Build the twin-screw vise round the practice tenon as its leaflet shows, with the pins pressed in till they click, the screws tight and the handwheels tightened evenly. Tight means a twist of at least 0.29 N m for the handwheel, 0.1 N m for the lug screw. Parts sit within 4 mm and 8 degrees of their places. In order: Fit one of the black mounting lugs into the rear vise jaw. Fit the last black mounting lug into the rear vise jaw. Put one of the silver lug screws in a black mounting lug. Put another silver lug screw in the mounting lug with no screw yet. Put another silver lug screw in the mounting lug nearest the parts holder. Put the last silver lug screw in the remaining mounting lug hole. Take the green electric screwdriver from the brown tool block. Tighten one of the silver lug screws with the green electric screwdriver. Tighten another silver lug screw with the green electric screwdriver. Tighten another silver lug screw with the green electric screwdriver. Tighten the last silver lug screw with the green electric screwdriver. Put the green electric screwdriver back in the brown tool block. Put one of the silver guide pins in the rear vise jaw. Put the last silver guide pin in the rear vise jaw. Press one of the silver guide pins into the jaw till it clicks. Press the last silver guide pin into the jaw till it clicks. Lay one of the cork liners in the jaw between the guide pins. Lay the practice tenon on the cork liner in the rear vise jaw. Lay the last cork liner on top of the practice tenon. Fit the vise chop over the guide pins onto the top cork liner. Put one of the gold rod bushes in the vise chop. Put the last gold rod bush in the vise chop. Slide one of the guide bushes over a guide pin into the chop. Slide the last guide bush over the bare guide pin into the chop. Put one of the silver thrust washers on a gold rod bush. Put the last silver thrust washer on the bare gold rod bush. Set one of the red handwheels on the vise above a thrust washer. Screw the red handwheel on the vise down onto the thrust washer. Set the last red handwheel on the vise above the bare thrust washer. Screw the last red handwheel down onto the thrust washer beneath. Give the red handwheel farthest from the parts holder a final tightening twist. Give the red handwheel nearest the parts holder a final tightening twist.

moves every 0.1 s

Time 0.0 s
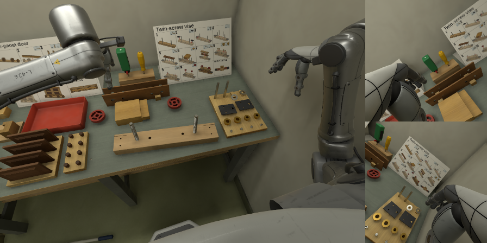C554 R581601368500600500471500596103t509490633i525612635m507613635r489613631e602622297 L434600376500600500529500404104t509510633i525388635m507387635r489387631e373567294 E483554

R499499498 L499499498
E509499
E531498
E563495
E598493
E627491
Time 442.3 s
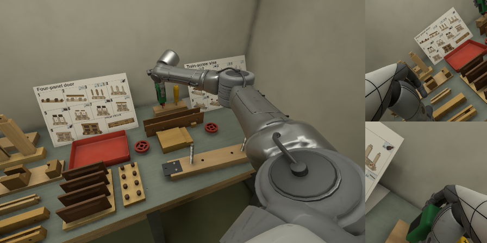C540 R466625460496600498466501594060t512513634i525588636m507590635r489588632e537569371 L366590290500600500536500407008t517467623i518432623m506453580r489457571e352551180 E459540

Rm500499500
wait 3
R501491498
R501482498e496490503
R501473499e498484502
R500469498
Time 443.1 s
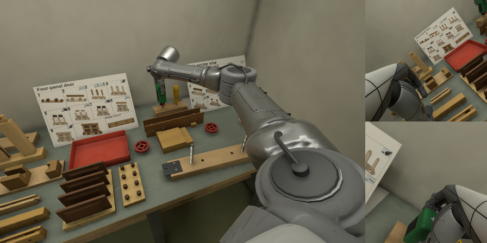C540 R466620460496600498466501594060t512512634i525589636m507589635r489590632e538565371 L366591290500600500536500407008t517467623i518432623m506453580r489457571e352551180 E459540

R500470498
R500472498
R500477499
R501482499
R501490499
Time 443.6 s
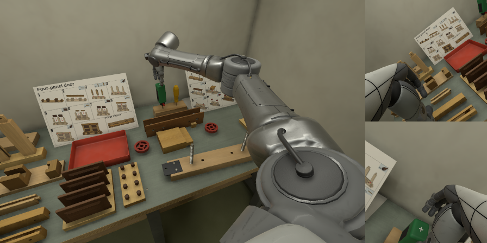C540 R466607460496600498466501594060t512512634i525589636m507589635r489590632e538559372 L366590290500600500536500407008t517467623i518432623m506453580r489457571e352551180 E459540

R501496498
hold
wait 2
Rt500498501i500504501m500501500r500498500
Rt498491501i500511501m500507500r499483495
Rt497484501i500515501m500516501r499465478
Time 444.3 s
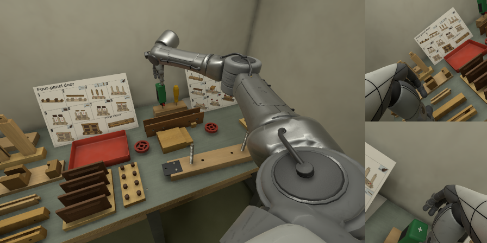C540 R466606460496600498466501594071t511507635i525596637m507593636r488579629e538559372 L366590290500600500536500407008t517467623i518432623m506453580r489457571e352551180 E459540

Rt497482499i500519498m500521500r500458454
Rt498486498m500517499r501472451
Rm500509499r502489467
Rr501498487
Rr501500494
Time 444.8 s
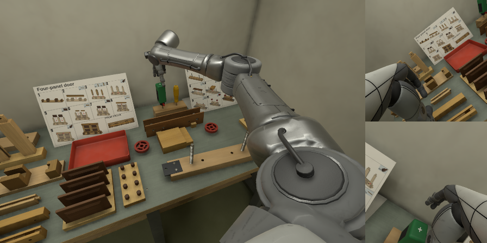C540 R466606460496600498466501594103t509490633i525612635m507613635r489542576e538559372 L366590290500600500536500407008t517467623i518432623m506453580r489457571e352551180 E459540

R500497499t501504501i500496501m500498500r500501495
R500490499t501507501i500492501m500494500
R503483498t502510501i500490501m500491500
R513480499500499500500t502510500i500490500m500490500
R526483500500498500500t502510500i500490500m500489500
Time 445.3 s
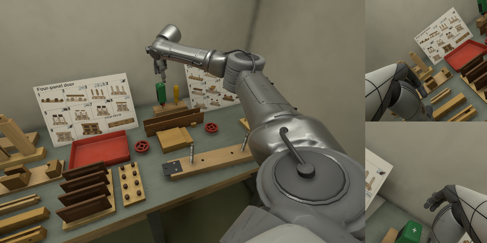C540 R469600460496600498465501594083t511502634i525600636m507602635r489544571e540556372 L366590290500600500536500407008t517467623i518432623m506453580r489457571e352551180 E459540

R541490502500496499500t502509500i500490500m500489500
R552496503500496499500t502510500i500490500m500489500
R558499504500495499500t502510500i500490500m500489500
R559500504501495499500t502510500i500490500m500489500e536493493
R558501503501495499500t502510500i500490500m500489500
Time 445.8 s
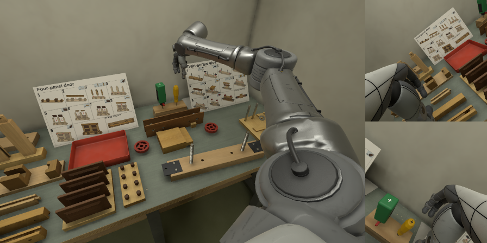C540 R495600463498600499458500591051t513517634i525584636m507585635r489544571e558553369 L366590290500600500536500407008t517467623i518432623m506453580r489457571e352551180 E459540

R557503503500495499500t502509500i500489500m500489500
R556505503500495499500t501509500i500494499m500490500
R555507503500496499500t501508500i500494499m500495500
R550509502500496499500t500503500i500497500m500497500
R544511502500496499500t500499500i500501500
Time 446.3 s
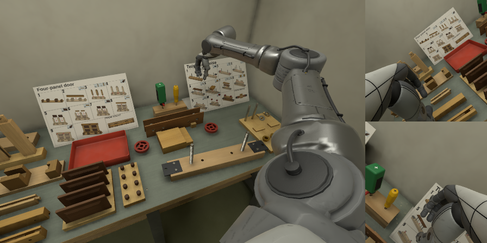C540 R520603465500600499451501587030t515527634i525574635m507574635r489544571e573551364 L366590290500600500536500407008t517467623i518432623m506453580r489457571e352551180 E459540

R532516501t500506499i500497500m500495499r500500499
R521520500t500501500i500499500m500499500r500500501
R509520499t500504499i500498499m500498499r499500500
R503515499t500499500i501500500m500502500r500500501
R500508498i500501500
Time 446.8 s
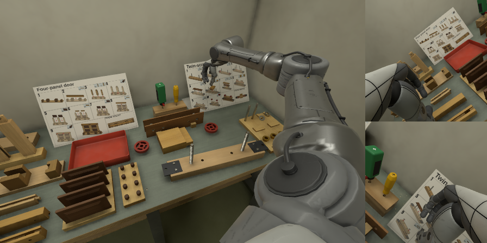C540 R530613466500600499449501586026t515530634i526572635m507572635r489544571e576555363 L366591290500600500536500407008t517467623i518432623m506453580r489457571e352551180 E459540

R500501498501499500500i500500501
hold
R500498498500500500500
hold
hold
